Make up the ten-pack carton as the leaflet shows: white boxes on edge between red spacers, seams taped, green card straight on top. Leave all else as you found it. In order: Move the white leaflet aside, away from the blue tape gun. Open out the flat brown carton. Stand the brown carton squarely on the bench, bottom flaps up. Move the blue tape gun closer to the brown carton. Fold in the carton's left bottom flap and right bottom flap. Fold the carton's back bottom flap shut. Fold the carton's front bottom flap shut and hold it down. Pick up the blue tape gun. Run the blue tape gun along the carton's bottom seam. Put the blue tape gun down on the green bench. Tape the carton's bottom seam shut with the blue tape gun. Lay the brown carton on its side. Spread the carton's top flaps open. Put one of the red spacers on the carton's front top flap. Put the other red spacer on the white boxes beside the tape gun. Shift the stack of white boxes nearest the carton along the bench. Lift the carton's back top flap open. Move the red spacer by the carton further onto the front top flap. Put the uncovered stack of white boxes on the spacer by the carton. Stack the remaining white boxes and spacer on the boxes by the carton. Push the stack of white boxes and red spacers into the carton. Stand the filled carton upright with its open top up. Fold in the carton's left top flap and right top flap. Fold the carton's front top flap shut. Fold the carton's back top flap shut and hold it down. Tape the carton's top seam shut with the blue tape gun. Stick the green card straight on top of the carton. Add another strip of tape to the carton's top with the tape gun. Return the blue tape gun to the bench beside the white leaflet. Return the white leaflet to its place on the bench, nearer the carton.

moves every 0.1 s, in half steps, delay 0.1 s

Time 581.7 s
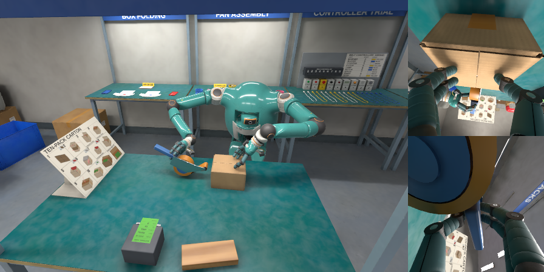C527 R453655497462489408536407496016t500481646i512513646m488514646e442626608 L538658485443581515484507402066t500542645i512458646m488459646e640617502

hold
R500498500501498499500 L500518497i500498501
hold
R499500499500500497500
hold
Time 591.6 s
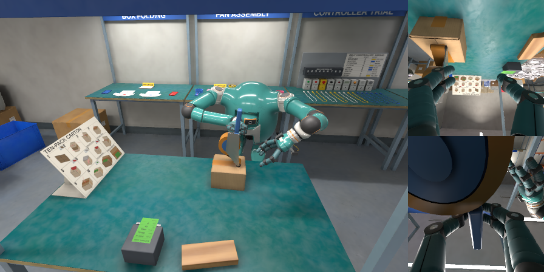C527 R537610484487473405598508484016t500482645i512515647m488515646e473615561 L558628446430570509486499401077t500548645i512453647m488454647e638605502

hold
hold
R501506499
R513506496
R534506495e528500480
R545504495503500503500e538498476
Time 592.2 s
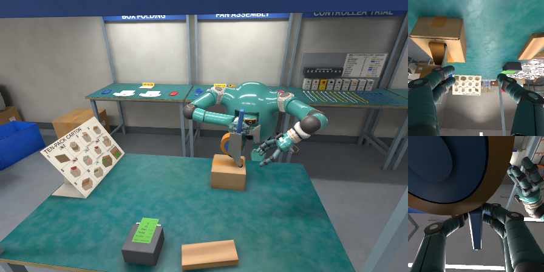C527 R539610484487473405598507484016t500482645i512515647m488515646e475616559 L558627446430570509486499401077t500548645i512453647m488454647e638605502

R547500496503500509500e535496479
R545498497503500517500e534488480
R547498496504500524500e533480482
R548500495505500528500t500522491i500479491e534478483
R548502492504500530500e533480485 L500500500
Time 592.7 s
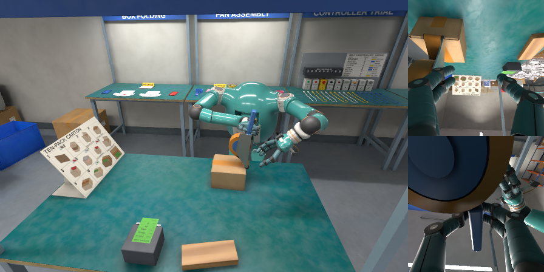C527 R552610483489474404597519484016t500482645i512515647m488515646e485613553 L558628446430570510486500401077t500548645i512453647m488454647e638606502

R548506492505500531500e535480485
R550506493505500531500e541478485
R557516492507500535500e547480485
R568530489507498544500e559484483
R578542488508498551500e568486483
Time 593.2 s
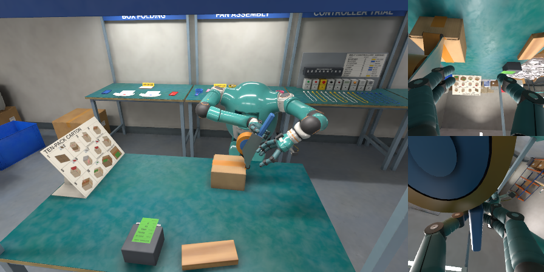C527 R566613480496477403587547486016t500482645i512515647m488515646e497608549 L558628446430570510486499401077t500548645i512453647m488454647e637605502

R578546488511500554500e571488486
R574548489510500552500e569490491
R567554491508500551500i500477490e567492493
R557562492508500551500e561498496
R547566493510498550500e555504499
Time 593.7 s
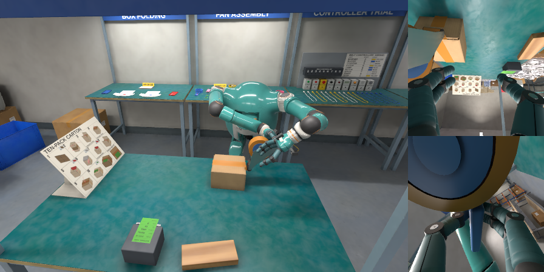C527 R587627477505485401555583491016t500483645i512516647m488515646e516606545 L558628446430570510486499401077t500548645i512453647m488454647e637606502

R542568495510500550500e555506502 L480508520497500489500t500495500i500504500m500505500
R542570495510500550500e557512503 L445530555495500472500
R533552496507500538500e545512503 L422544580493502459500i500504500
R513522499e520500503 L415546587493502453500t500499500i500501500m500501500
L413546586493500453500t500497500i500503500m500503500
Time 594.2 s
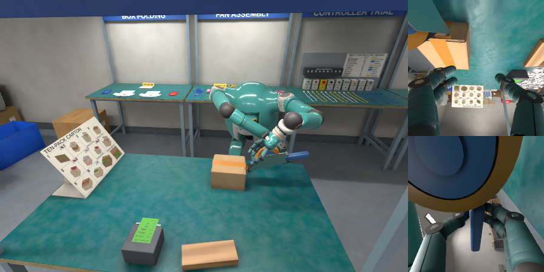C527 R599645475509496401515599497016t500483645i512516648m488515647e530609546 L548633456444582508485499401070t500544645i512457647m488458647e633604501

R499498501 L415546584492500455500t500499500i500502500m500501500
L416548586492502455500t500497500i500503500m500503500
R500498500501498504500 L413546586493502453500t500499500i500501500m500499500
L426546573495500460500t500501500
R499498501t500520491i500476488 L446546553496500473500t500501500m500499500
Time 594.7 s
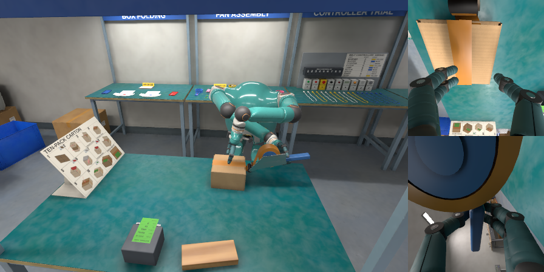C527 R599646475510496401513599498016t500483645i512516648m488515647e531609546 L525647480485599502483500401065t500541645i512459647m488460647e603599506

L470544530497500486500
L490542513499500493500
L500534503
hold
L500502500
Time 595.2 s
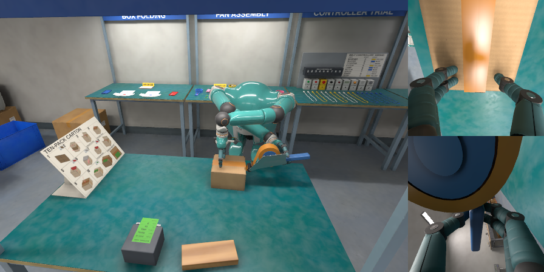C527 R599646475510497401513599498016t500483645i512516647m488515647e531608546 L518658488499600500483500401066t500542645i512459647m488459647e589602512

hold
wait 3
R499496501
hold
hold
Li500499500
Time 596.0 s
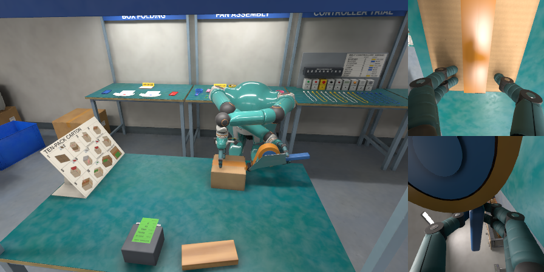C527 R599645476510497401513599498016t500483645i512516647m488515647e530608546 L518659488499600500483500401066t500542645i512459647m488459647e589602512

hold
hold
L500506500
L500510500
L499512499
L499514499
R500500500
L499514501
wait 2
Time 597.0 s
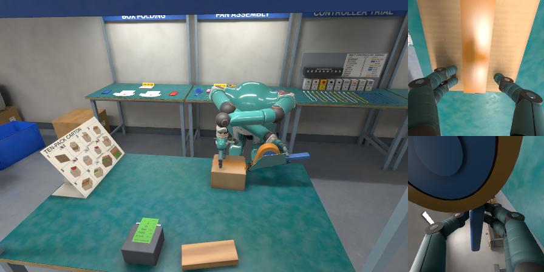C527 R599645476510497401513599498016t500483645i512516647m488515647e531608546 L518659488499600500483500401066t500542645i512459646m488459646e589603512

hold
R499504504501500504500 L500516500i500500501
R496508507501500507500
R494510506500500508500
R493506501 Lm500500501
R494504500501500507500
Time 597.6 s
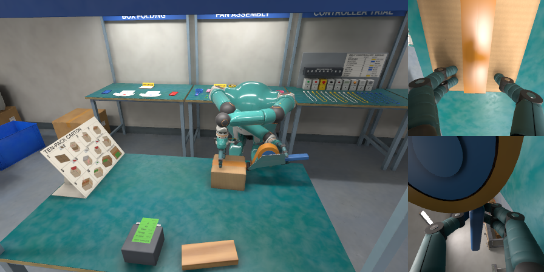C527 R599647477510497401510600498016t500483645i512516647m488515647e530608546 L518659488499600500483500401066t500542645i512459646m488459646e589603512

R493504499501500507500
R493506499501500507500t500519492i500475488
R493508499501500510500
R493508499503500511500
R493508499501502510500
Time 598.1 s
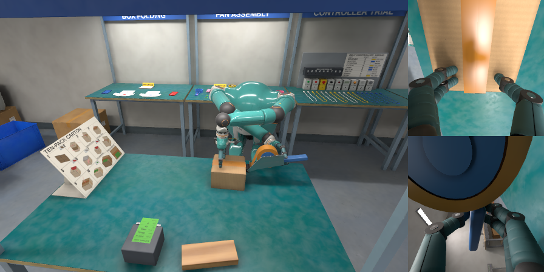C527 R598649477511498401505600498016t500483645i512517647m488515646e530608546 L518659488499600501483501401066t500542645i512459646m488459646e589603512

R493512499500502508500 Lt500500501i500499501
R493518499501502507500
R493520499501502507500i500473487
R493520499503500509500 Li500499501
R492520497
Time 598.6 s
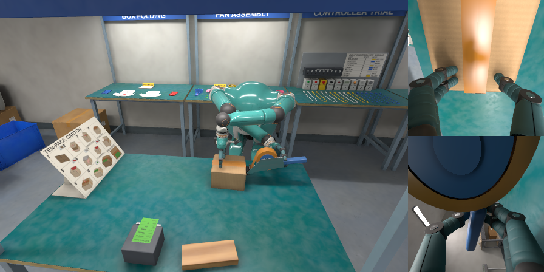C527 R598653477511499401500600499016t500483645i512518647m488514646e531611546 L518659488499600500483500401066t500542646i512459646m488459647e589603512

R490518499501502507500 L499518499
R490512499
hold
Lt500500499
hold
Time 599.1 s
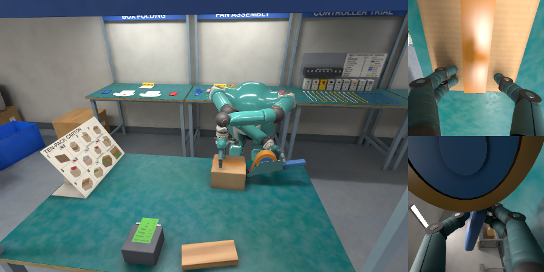C527 R597656478511500401498600500016t500483645i512518648m488514646e531612546 L518659488499600500483500401066t500542646i512459647m488459647e589603512

R492494497500502500500
R479472498497502486500 L499516501
R466446503495502469500
R459436504495502460500
R459434504493500459500t500519493i500471486
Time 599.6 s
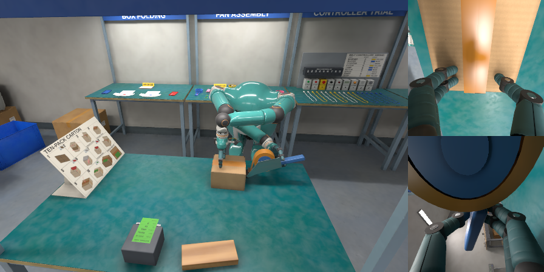C527 R594650478511496401512599497016t500483645i512519648m488514646e526611545 L518659488499600501483501401066t500542645i512459647m488459647e589603512

R458442503493500462500e452488500 L499516499
R456450504495500463500e453490501 Lt500500501i500498501
R455456505495500466500e455494503
R455460505495500469500e456498504 Lm500499500
R453464504495502472500e458498505
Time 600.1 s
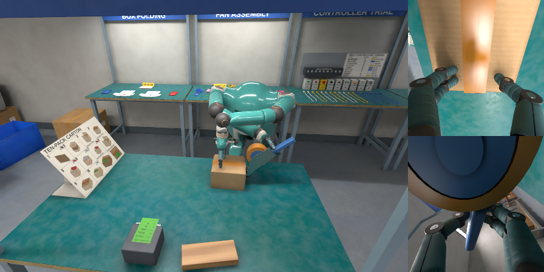C527 R582634480507486401552585492016t500483645i512518648m488514646e510609546 L518659488499600501483501401066t500542646i512459647m488459647e589603512

R458472505496500479500e462498507
R473484501499500490500e475498506
Re493498501
hold
hold
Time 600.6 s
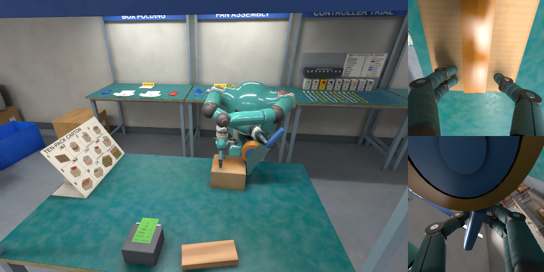C527 R575629481505483402565576490016t500482645i512518648m488514646e504609547 L518659488499600500483500401066t500542646i512459647m488459647e589603512

hold
Lt500501500
hold
R500502497
R516506496501500510500 L499516501499500501500
R531508495503500514500 L501510496t500505499i500494500m500496500
R540508492503500517500 L513482476500500508500t500508499i500492500m500493500
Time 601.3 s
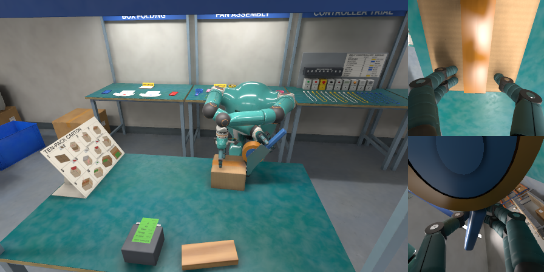C527 R577630480505483402562577490016t500482645i512518647m488514646e505609546 L518659488499600501483500401066t500542646i512459647m488459647e589603512

R540506492503500517500e542492495 L530450454501500518500i500492500m500493500
R541508493503500517500t500520491m500483492e541492496 L557432435503500531500t500503500i500497500m500497500
R542508495501500516500e540498497 L578436426505500540500t500499501i500501500
R542508495503500514500e542500497 L588442419508498545500m500501500
R538506493504500513500e538498499 L587444420507498547500
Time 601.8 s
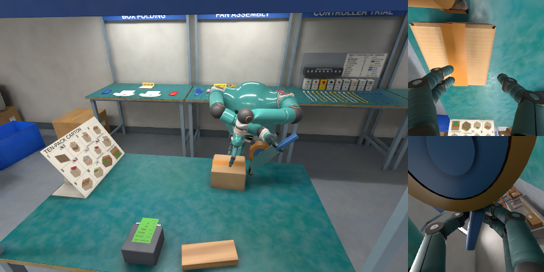C527 R588632478507485401552585491016t500482645i512517647m488513646e516609545 L531645472474596504484499401079t500548645i512452647m488453647e609600504

R523504497503500509500e520498500 L587444423507500547500
R506492500e506494500 L585444421507500547500
R492454500499500496500e486474500 L585448421507498544500
R480412503497500489500e469450503 L580448427507498541500
R460404508497500483500e452450505 L548468455504500527500
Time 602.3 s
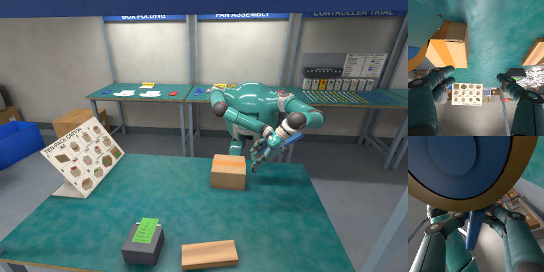C527 R591626478507486401551586491016t500482645i512517647m488513646e520607545 L555629450436576508486499401077t500547646i512453647m488453647e636604502

R438418511496500479500e433460509
R416436512497500477500e416472515
R407444514496498476500e407480522
R399462515496500476500e404492528
R395476516496500476500e406502533
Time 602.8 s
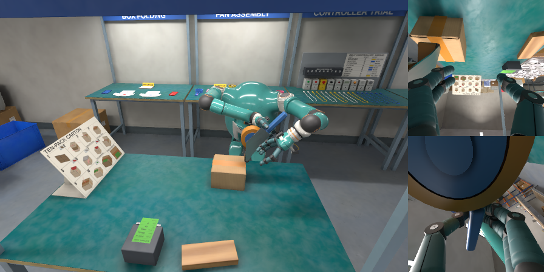C527 R570606481504482402569572489016t500482645i512517647m488513646e500597549 L559626446430571509486499401077t500547646i512453647m488453647e638605502

R392482516496500476500e408506540 L500500500
R390484516494500475500e405510549
R392480516494500475500e409506556
R394486518496500476500e419506560
R392492519496500476500e423508567
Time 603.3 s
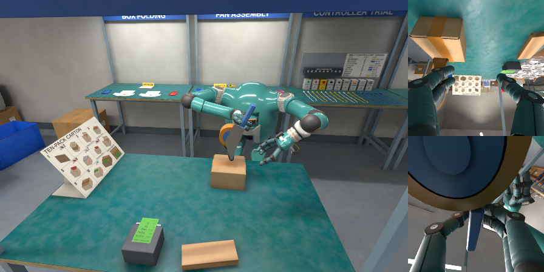C527 R540601486499477403585552487016t500481645i512516647m488513646e473598561 L559626446430571509486499401077t500547646i512453647m488453647e638605502

R391506523496500476500e425516574
R390518528496500476500t500521491m500484493e429522582
R391532529496500476500e433526586
R392536530496500476500e446522587
R391538532496500476500e453518592
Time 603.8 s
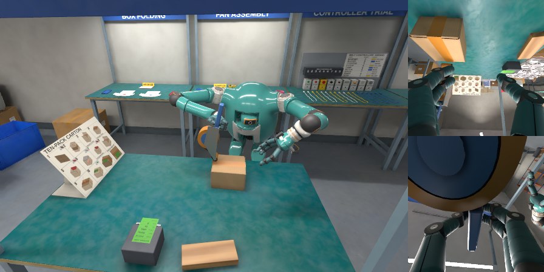C527 R510606493493475403595529486016t500481645i512515647m488513646e452603583 L559627446430571509486499401077t500547646i512453647m488453647e638605502

R392532536494500475500e458508595
R395540539497500475500e468504587
R395534545496502476500e474498590
R401528550496500476500e481490592
R401524556494500475500
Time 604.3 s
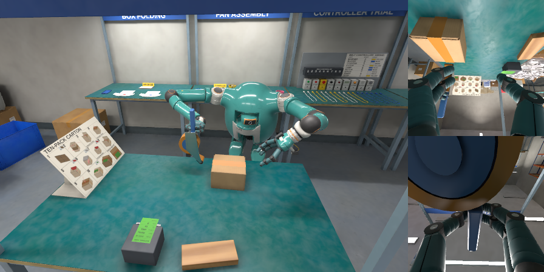C527 R480616504487473405599505485016t500481646i512515646m488513646e441606609 L559626446430571509486499401077t500547646i512453647m488453647e638605502

R401532559496500473500
R401528559494500475500t500523491i500476487m500485494
R402528557496500476500
R402528557497500475500
R403530556496500473500
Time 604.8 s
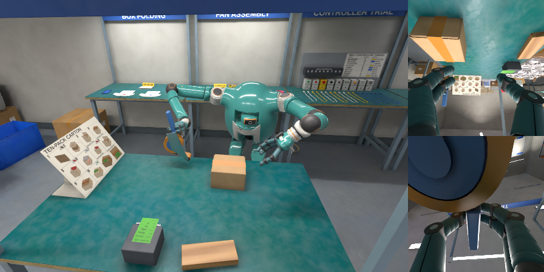C527 R450626521481474405597478486016t500479646i512513645m488512645e440599635 L559626446430571509486499401077t500547646i512453647m488453647e638605502

R416540549497500477500t500525489i500478489m500487495
R435546534502502482500
R455546503517512477500
R472542474533520473500
R482542462541522471500
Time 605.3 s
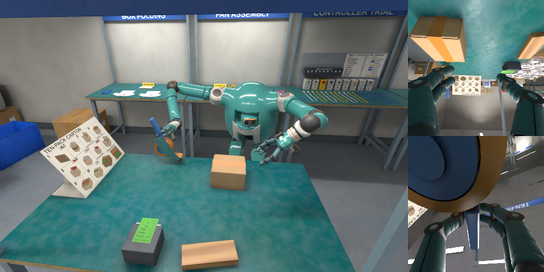C527 R433637527471486405590461478016t500479646i512513645m488512645e441597639 L558626446430571509486499401077t500547646i512453647m488453647e638605502

R480550463544524471500
R482550467544522471500e497496469
R482546470544520471500
R482540473543522472500i500479490m500488495
R480542477543522472500
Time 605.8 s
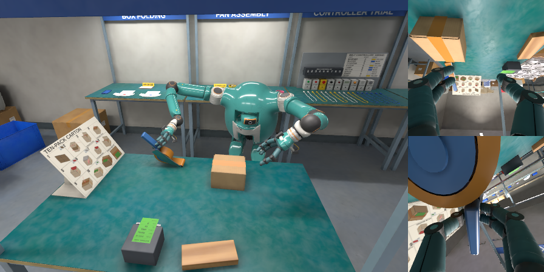C527 R427651518454533417570455444016t500479646i512513645m488512645e440597632 L559626446430571509486499401077t500547646i512453647m488453647e638605502

R482544479544522471500e502494439
R482548482544522471500e505494431
R485552484545522469500e508500425
R483556489545522469500e512504421
R487558493545522469500e516512414
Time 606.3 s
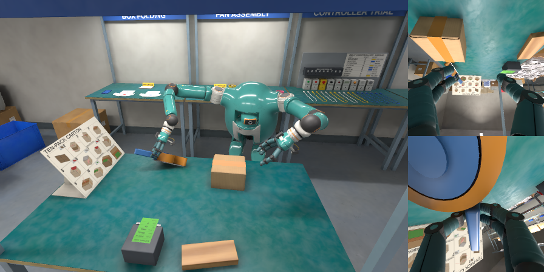C527 R421664512455574449544469416016t500480646i512513645m488513646e441597615 L559626446430571509486499401077t500547646i512453647m488453647e638605502

R490564499545524469500e522522411
R493564501544524471500e529530407
R493556501543522472500t500525488i500480490m500486494
R500540503530514479500
R503516503511506492500
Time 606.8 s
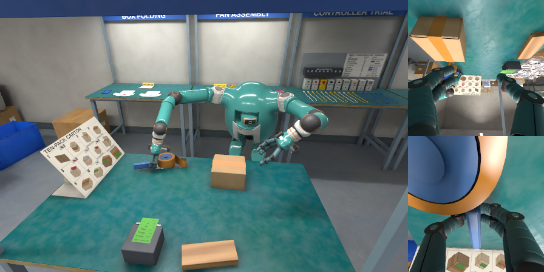C527 R419681512474596492521498402016t500480646i512513645m488513646e448603590 L559626446430571509486499401077t500547646i512453647m488453647e638604502

R501506504
hold
hold
hold
R500500500
hold
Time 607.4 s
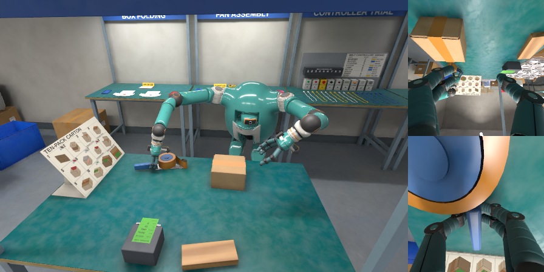C527 R420681512475597495520500402016t500481646i512514645m488514646e450605586 L559626446430571509486499401077t500547646i512453647m488453647e638605502

hold
R499500501
R499502501500500500500t500518493i500484494m500488496
Rt500506498i500494498m500496499
Rt500499500i500501500m500501500
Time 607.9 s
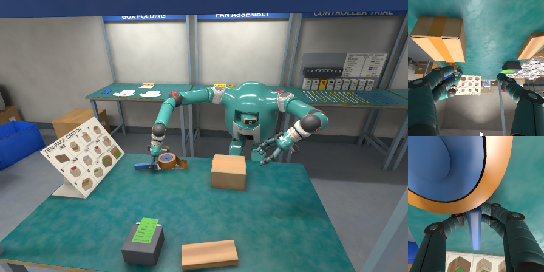C527 R420681512475597495520500402016t500481646i512514645m488514646e450605586 L559626446430571509486499401077t500547646i512453647m488453647e638605502

Rt500498500i500502500m500502500
Rt500497500i500503500m500503500
Rt500496500i500504500m500504500
Rt500489499i500513500m500514500
Rt500491499
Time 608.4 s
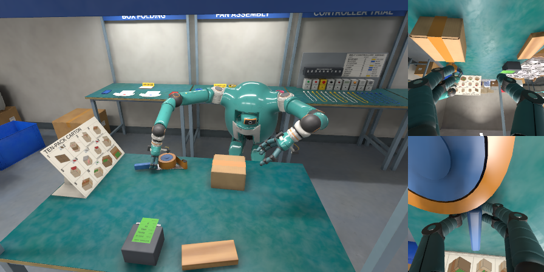C527 R420681512475597495520500402025t500476646i512519646m488518646e450605586 L559626446430571509486499401077t500547646i512453647m488453647e638605502

Rt500494500i500510501
hold
Rm500502500
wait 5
R500494500
R507468504
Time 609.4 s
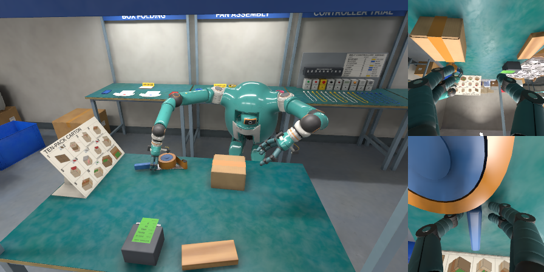C527 R420681512475597495520500402045t500468646i512530647m488530646e450605586 L559626446430571509486499401077t500547646i512453647m488453647e638605502

R514436506
R516416504
R513408504
R508398503e503452511 Le500500500
R503392500e508452506
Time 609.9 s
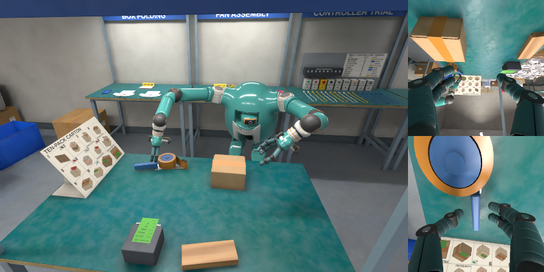C527 R423661514475597494520499402045t500468646i512530647m488530646e449594591 L559626446430571509486499401077t500547646i512453647m488453647e638605502

R500386500e511456503
R500396500e513462496
R500436500
R500478500
hold
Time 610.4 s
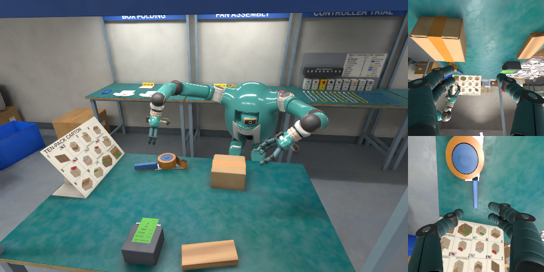C527 R423637514475597494520499402045t500468646i512530647m488530646e451586591 L559626446430571509486499401077t500547646i512453647m488453647e638604502

hold
hold
B501498500
B504494501
B507490502
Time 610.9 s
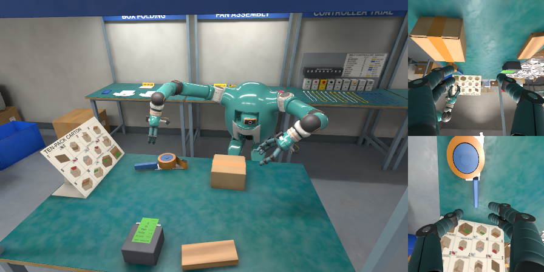C527 R423637514475597495520500402045t500468646i512530647m488530646e451586590 L558626446430571509486499401077t500547646i512453647m488453647e638605502

B511486503
B513483504
B516480505
B518476506
R499502499 B520473506
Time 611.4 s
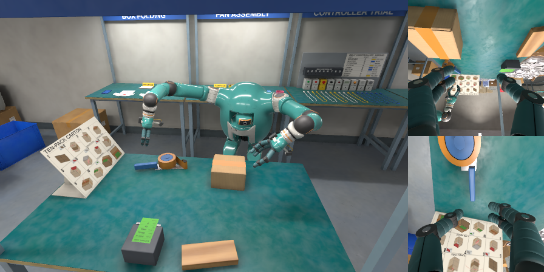C527 R413637508475597494521500402045t500468646i512530647m488530646e441586586 L550626443430571508488499401077t500547646i512453647m488453647e629605500

B522471506
B524468507
B526466508
B527465508
B528464508
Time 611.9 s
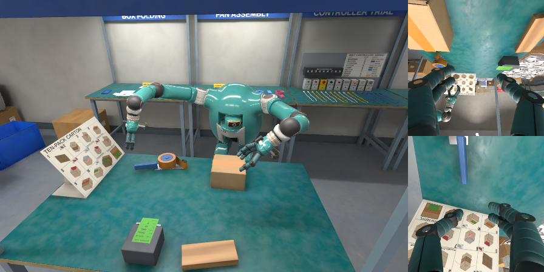C527 R395637498475597493524500403045t500468646i512530647m488530646e422586577 L534626436429571506490499400077t500547646i512453647m488453647e612605496

B528463509
B528462509
B528463508
B528463508
B527465508
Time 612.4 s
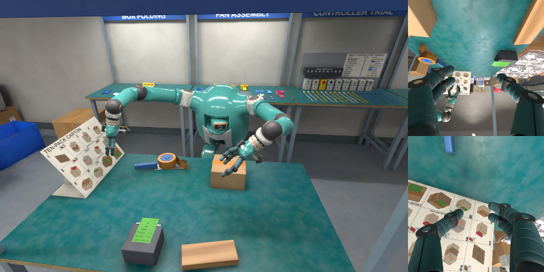C527 R374637485475597493527500404045t500468646i512530647m488530646e399586564 L515626428429571504494499400077t500547646i512453647m488453647e592605490

B526466508
B524468507
B523470507
B521472506
B519475506
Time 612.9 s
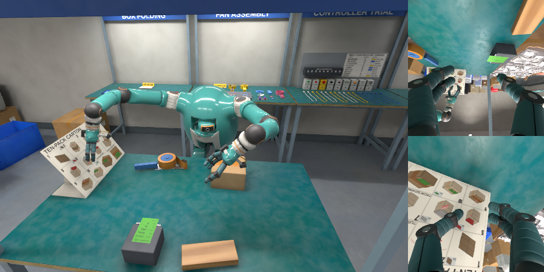C527 R356637473476597492530500405045t500468646i512530647m488530646e378586553 L498626419429571502497499400077t500547646i512453647m488453647e573604484

B517478505
B514481504
B511485503
B508489503
B505492502
